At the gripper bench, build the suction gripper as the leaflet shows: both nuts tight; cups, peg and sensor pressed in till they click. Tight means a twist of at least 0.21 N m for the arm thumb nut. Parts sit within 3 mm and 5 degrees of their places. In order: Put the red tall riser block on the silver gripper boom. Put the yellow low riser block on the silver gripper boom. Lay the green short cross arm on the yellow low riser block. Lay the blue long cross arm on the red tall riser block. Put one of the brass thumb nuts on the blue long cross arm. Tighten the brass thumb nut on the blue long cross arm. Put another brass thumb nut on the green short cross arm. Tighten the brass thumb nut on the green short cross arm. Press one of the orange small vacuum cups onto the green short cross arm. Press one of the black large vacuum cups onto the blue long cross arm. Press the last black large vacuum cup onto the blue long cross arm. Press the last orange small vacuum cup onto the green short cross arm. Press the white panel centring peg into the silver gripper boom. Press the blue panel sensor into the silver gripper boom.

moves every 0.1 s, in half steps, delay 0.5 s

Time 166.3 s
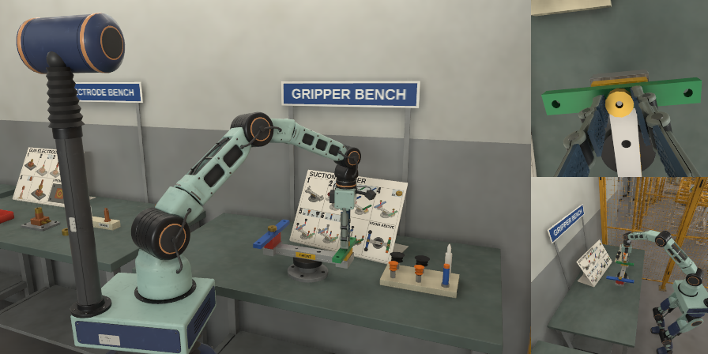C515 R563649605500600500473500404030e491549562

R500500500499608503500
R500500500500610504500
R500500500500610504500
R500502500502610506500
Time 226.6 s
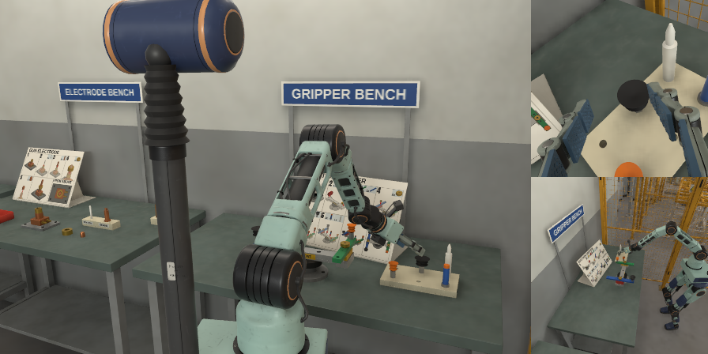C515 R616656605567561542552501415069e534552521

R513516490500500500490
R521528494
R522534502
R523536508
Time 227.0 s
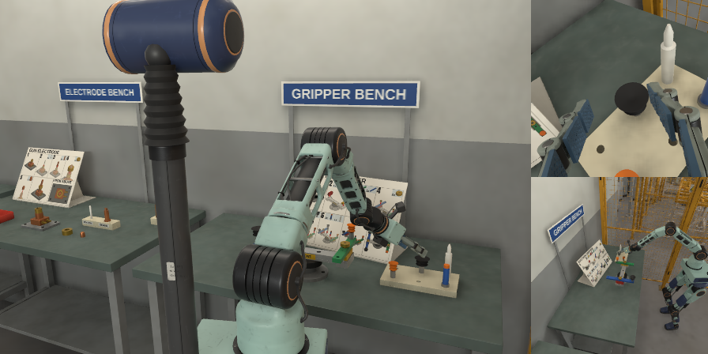C515 R617657605568561541552500414069e535553521

R522534513
R517528510
R511518506
R506508504
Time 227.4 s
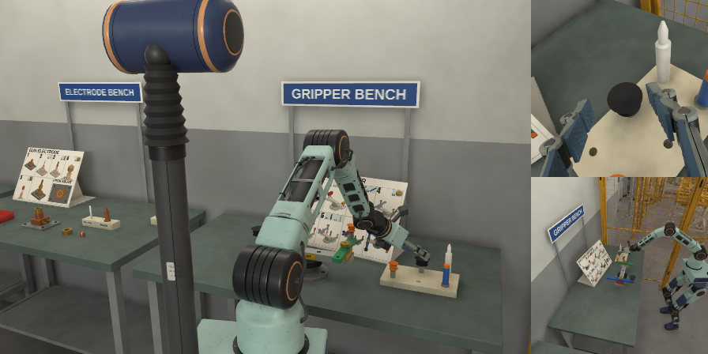C515 R620660604568561541552500414062e537555522

hold
hold
R500498500502500499478
hold
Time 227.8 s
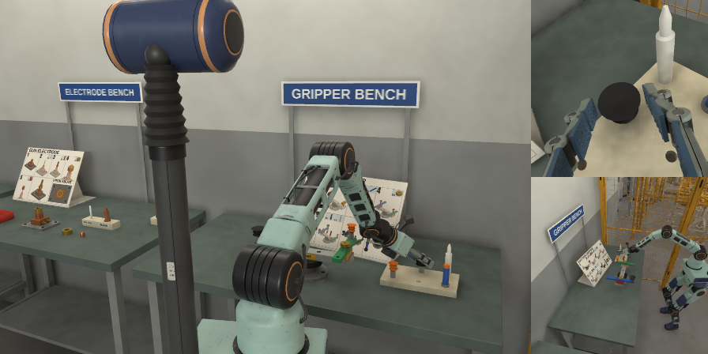C515 R624668606568561541552500414059e540563524

hold
hold
hold
hold
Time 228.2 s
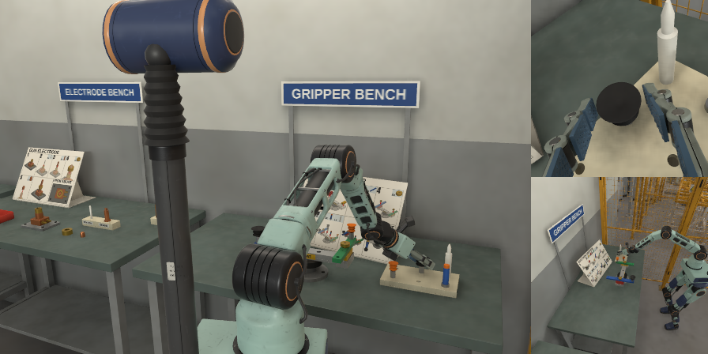C515 R625669606568561541552500414059e541564525

hold
R500500500500500500495
hold
hold
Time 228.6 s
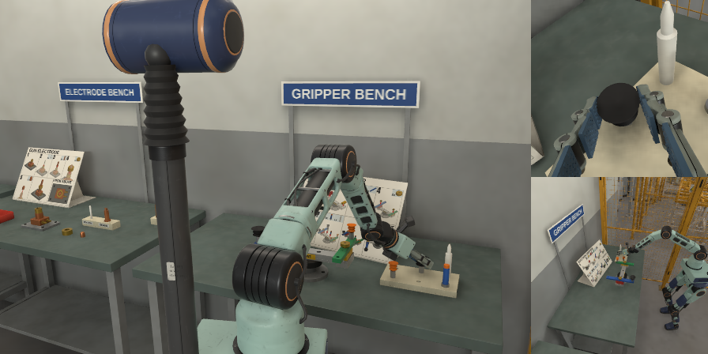C515 R625669606568560542552501414043e541564525

hold
hold
R500488500
R498472501498500501496
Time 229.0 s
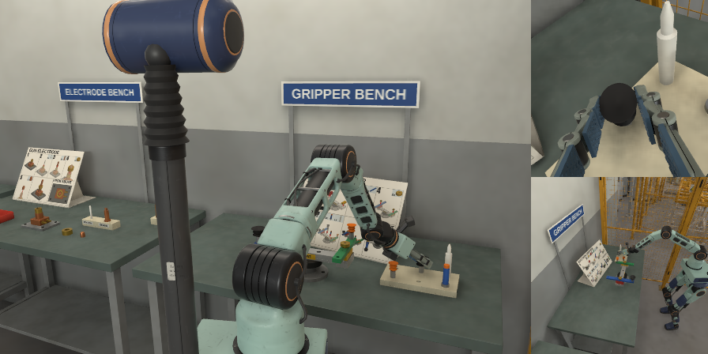C515 R625669606568560542552501414038e541564525

R495452504497500499509
R488442509499498498500
R472436526500494500490
R457436543500490500509
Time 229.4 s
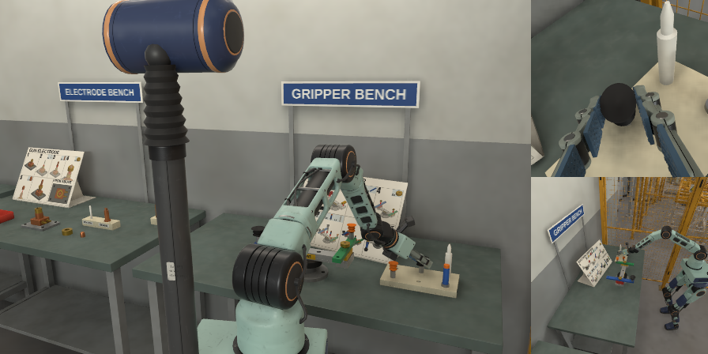C515 R625668606568560542552501414037e541564525

R447436556500488500500
R442438560498488501500
R442438560498486501500
R440438561500486500500
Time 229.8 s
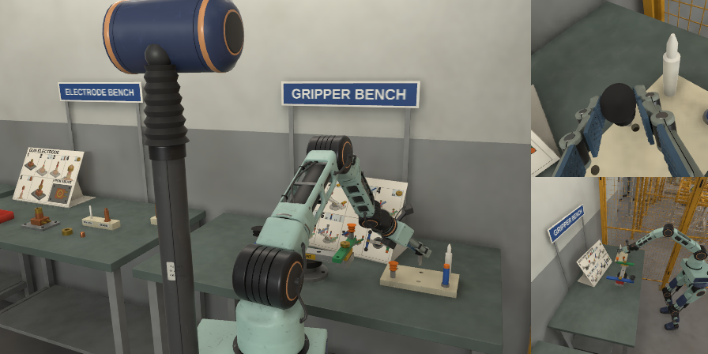C515 R623657608568560542553500415037e538558523

R438442559500486500500
R433452559501486502500
R429460559503486501500
R425468554500486500500
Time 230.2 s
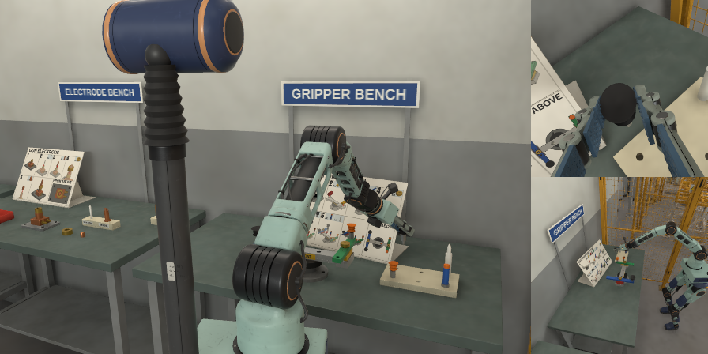C515 R612643621564561548560500420037e534552521

R416476553500484500500
R412484550502486499500
R407492548502486499500
R405498547500486500500
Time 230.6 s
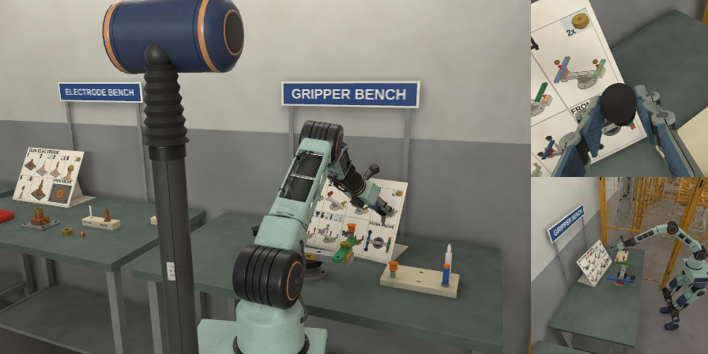C515 R598631634558561554568500427038e533550520

R405502542500486500500
R402500539500486500500
R399502534500486500500
R399504528500486500500
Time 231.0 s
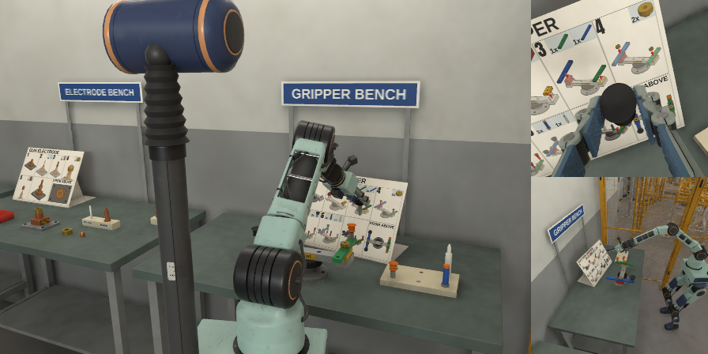C515 R579627646552560560575500434038e529551522

R400504520502486499500
R397504518501486502500
R398504513501486502500e457498506
R400506508500486500500e457496504
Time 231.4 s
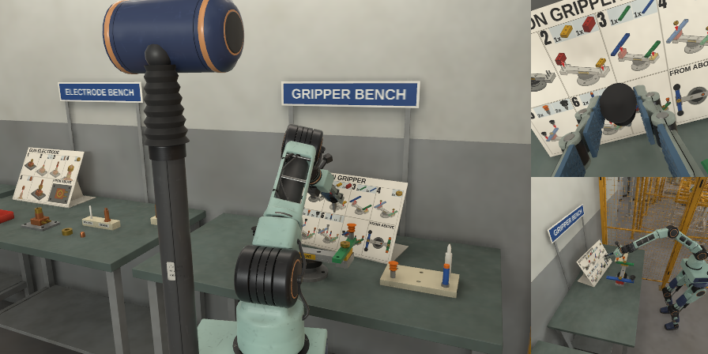C515 R558627655546560565582500443038e522553526

R411504503500488500500
R430504502500492500500
R451504502500494500500
R470504501500496500500
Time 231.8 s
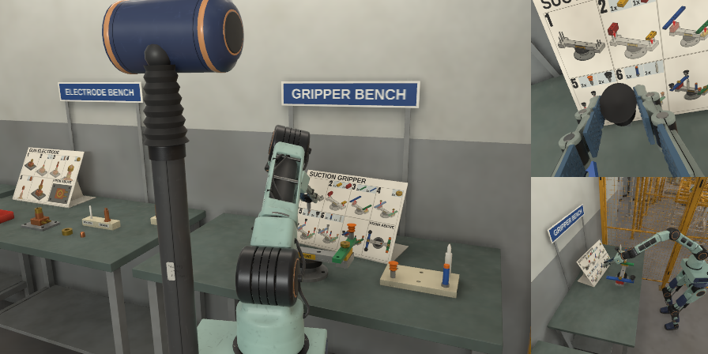C515 R535628660538560570587500451038e515554528

R487508501500498500506
R496512501
R501512502
R502510499500500500490
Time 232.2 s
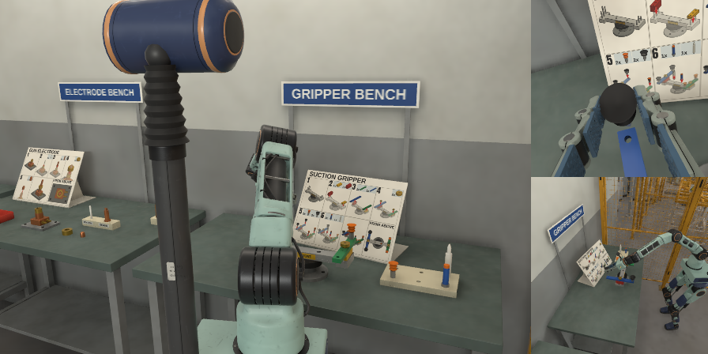C515 R519629661534560573591500458038e506553529

R501506497500500500490
hold
R498500501
hold
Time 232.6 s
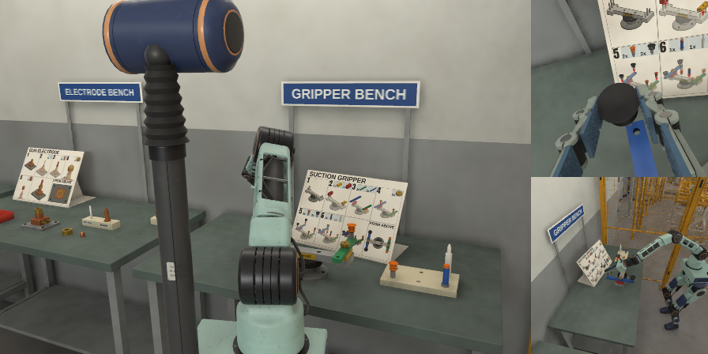C515 R514631662532560573591500460043e505554530

hold
hold
R503504497501500502500
R505508491503500503500
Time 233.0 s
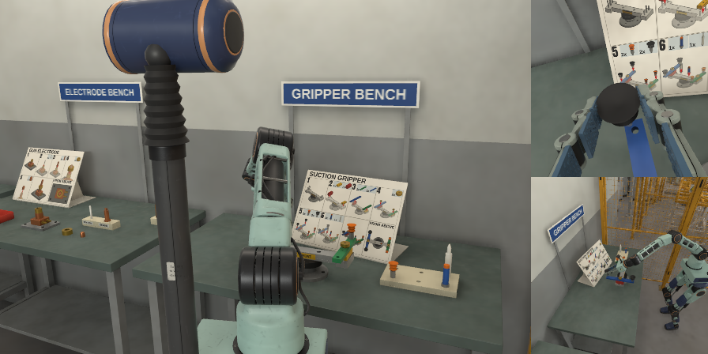C515 R515632661532560573591500459044e505555530

R505510491
R503510490503500501500
R502514495
R501516497501500502500
R500516500
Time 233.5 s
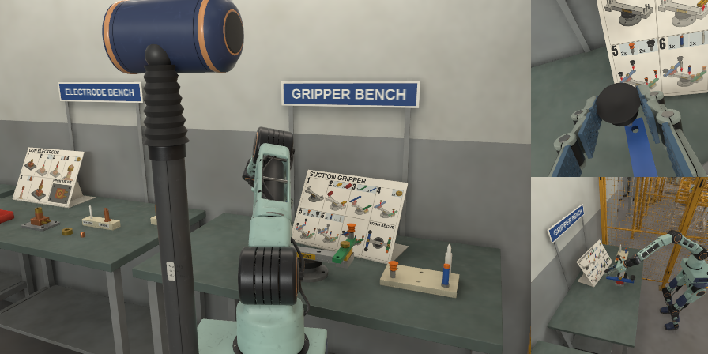C515 R515633661532560573591500459045e505555530

R500514500
R500510500
hold
hold
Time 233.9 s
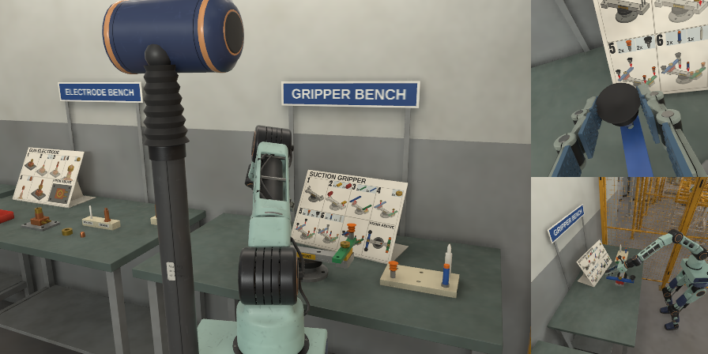C515 R515635660531559574591502460045e504553529

R500502500
R500506500
R500510500
R500514500
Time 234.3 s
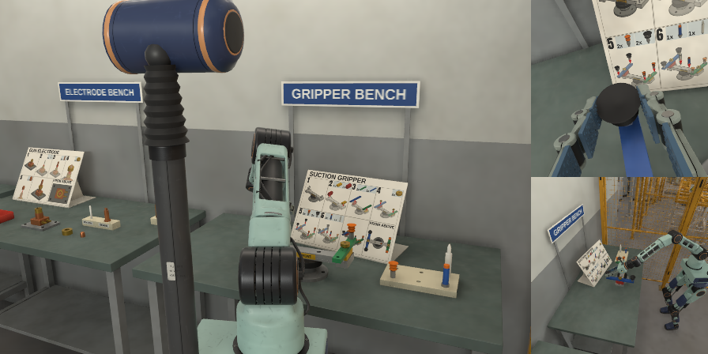C515 R515638660531559574591503460045e504554530

R500520500
R501526502
R501530502
R500532500
hold
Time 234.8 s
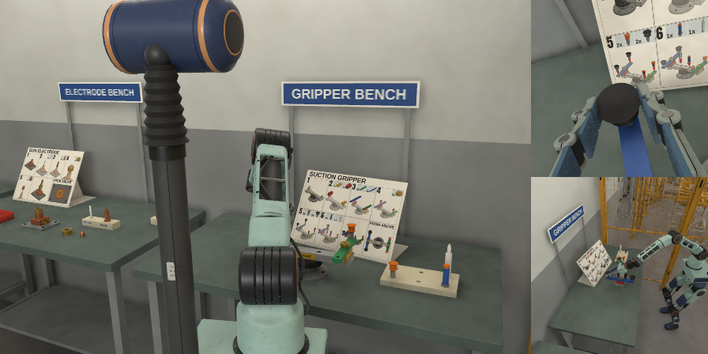C515 R515639659531559574591503460045e503555530

R500530500
R500522500
R500512500
R500502500
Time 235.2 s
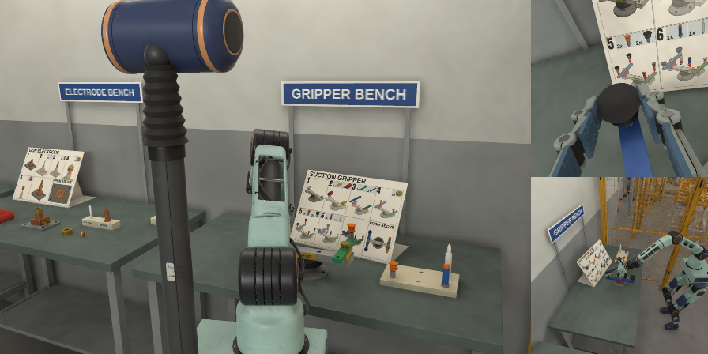C515 R515639660531558575591503460045e503555531

R500494500
R500492500
hold
hold
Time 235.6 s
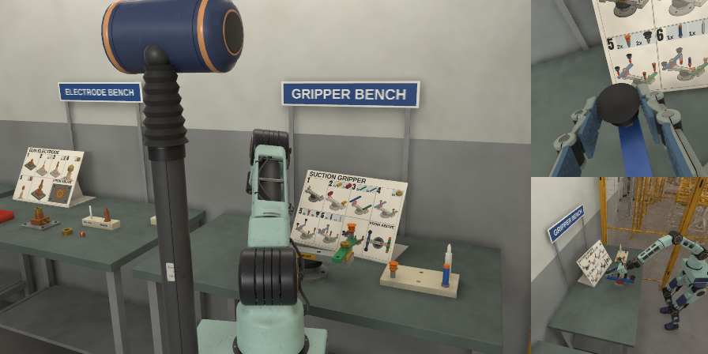C515 R515639660531558575591503460045e503555530

R500498500
hold
hold
R500504500
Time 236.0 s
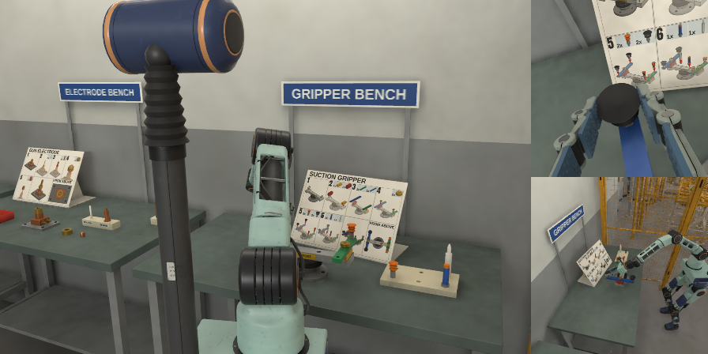C515 R515639660531559574591503460045e504555530

R500508500
R500512500
R500516500
R500522500
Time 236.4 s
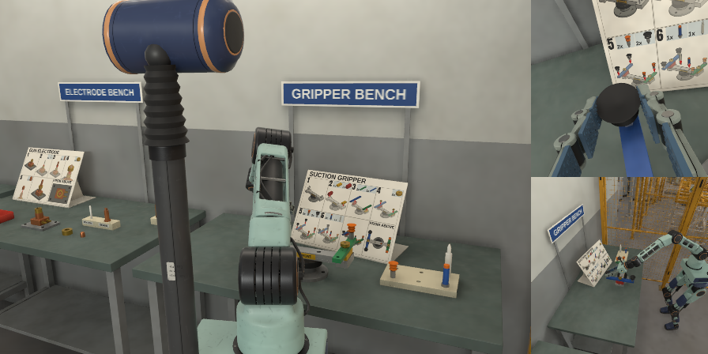C515 R515638660531559574591503460045e504554530

R500530500
R500534500
R500536500
R500538500
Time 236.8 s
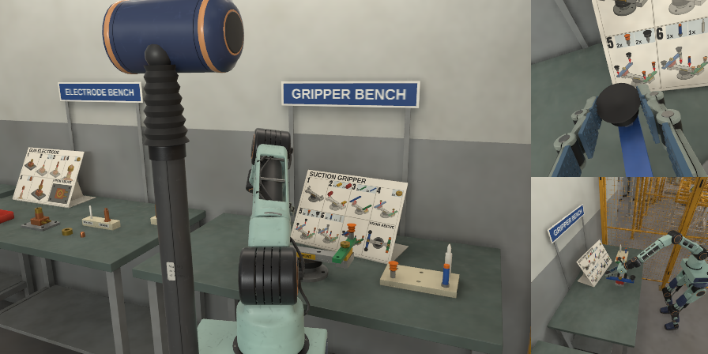C515 R515639660531559575591503460045e503555530

R501536502
R501530502
R501524502
R501512502
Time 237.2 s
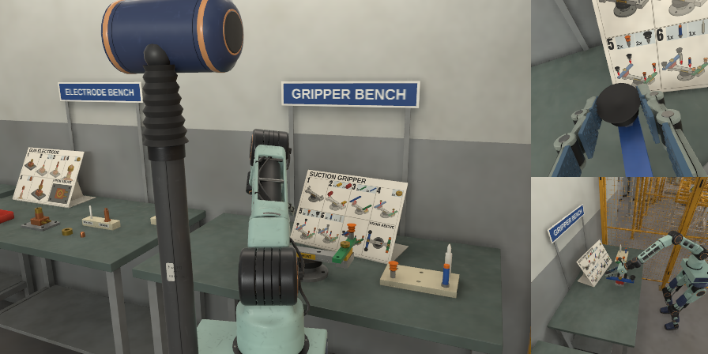C515 R515639659531558576591503460045e502556531

R503500501
R503494501
R503490501
R501488502
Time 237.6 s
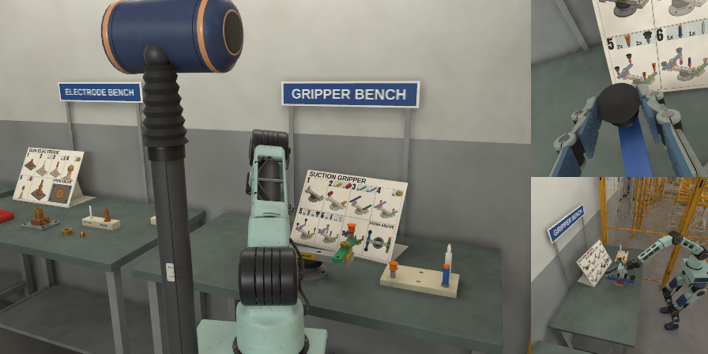C515 R515640659531557576591503460045e502556531

hold
hold
R501488502502500499519
hold
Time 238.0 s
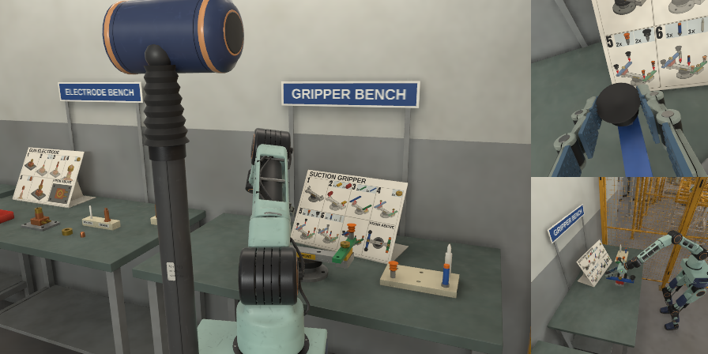C515 R515640659531559574591503460045e503555530

hold
R499504498
hold
hold
hold
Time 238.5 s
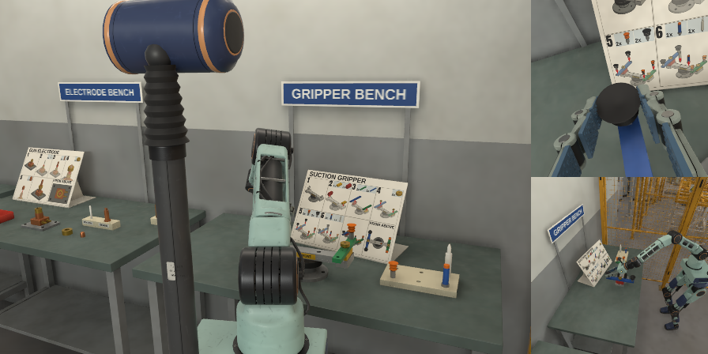C515 R515639660531559574591502460047e504555530

hold
R495486487
R491470473500500500490
R494452459
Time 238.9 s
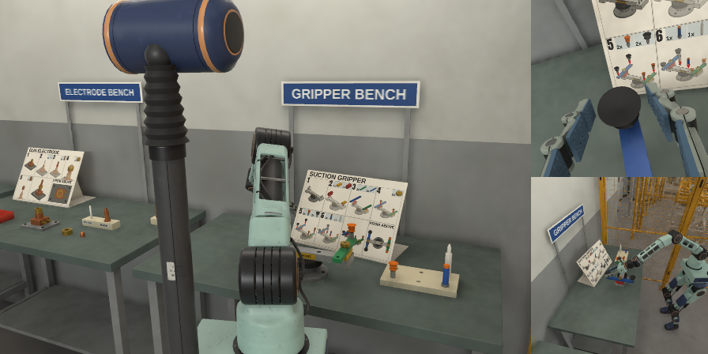C515 R515638660531559574591503460064e504554530

R505442448
R532436444498500501500
R556438445496500501500
R572448448
R580458446496500500500
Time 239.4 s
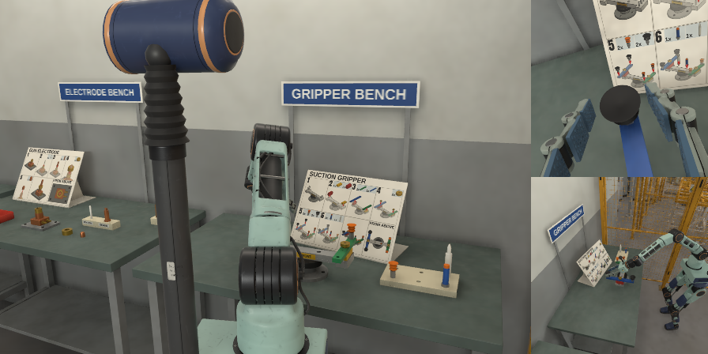C515 R514635657531559575591503460062e503551527

R585468442
R585478442496500500500
R588490441
R590498440496500501500
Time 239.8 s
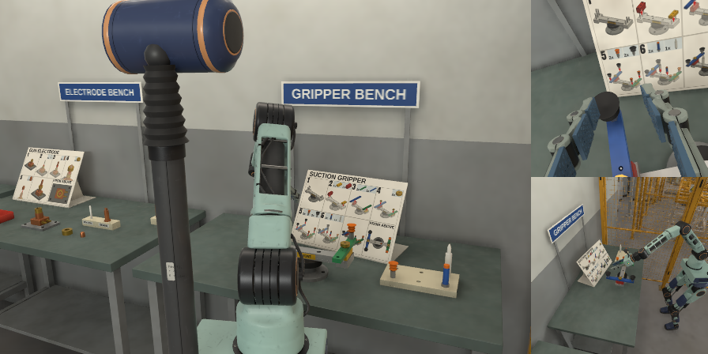C515 R520621645531559574591503460054e507537516

R592500439
R592502439496502500500
R589506438
R588510441496500500500
